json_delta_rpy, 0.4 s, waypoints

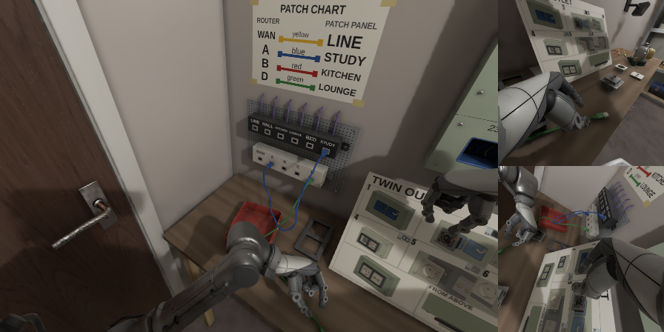R 537 -248 1068, 0 -10 -99, 59 80 -8, 11, tips 15 31 134, 16 70 136, 7 47 80, -11 43 71. L 394 -48 848, -44 -48 -76, -72 69 -2, 12, tips 15 -31 135, 16 -70 135, 7 -47 80, -11 -43 71. Base. Head 19 37. Camera 137 27 1430, 76 26 -60, 32 -95 0

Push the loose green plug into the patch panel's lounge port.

{"right": {"position": {"x": 0.6, "y": -0.2, "z": -0.3}, "thumb": {"thumb_x": -0.1, "thumb_y": 0.1, "thumb_z": 0.0}, "index": {"index_x": -0.2, "index_y": -0.3, "index_z": 0.0}, "middle": {"middle_x": -0.3, "middle_y": 0.1, "middle_z": -0.4}}, "left": {"position": {"x": -20.4, "y": -17.6, "z": -10.0}, "rotation": {"roll": -2.9, "pitch": 2.1, "yaw": 1.7}, "grip": 0.12, "thumb": {"thumb_x": 0.1, "thumb_y": 0.0, "thumb_z": 0.0}, "index": {"index_x": 0.4, "index_y": 0.0, "index_z": -0.3}, "middle": {"middle_x": -0.1, "middle_y": -0.2, "middle_z": 0.1}, "ring": {"ring_x": 0.0, "ring_y": -0.4, "ring_z": -0.8}}, "base": {"forward": 0.4, "left": 0.0, "turn_left": 0.0}}
